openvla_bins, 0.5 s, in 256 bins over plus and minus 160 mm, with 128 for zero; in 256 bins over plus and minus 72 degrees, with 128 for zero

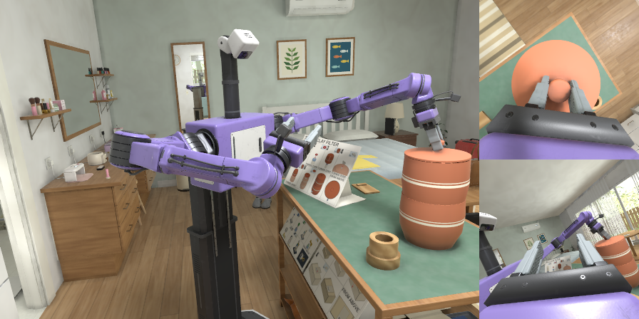R 165 -82 833, 57 -59 57, 82 33 -47, 66. L 657 -47 1067, 34 94 0, -61 23 -76, 40. Base. Camera 601, -6 -97 -25

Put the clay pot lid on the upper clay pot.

128 128 128 128 128 128 179 128 128 128 128 128 128 0 128 128 128
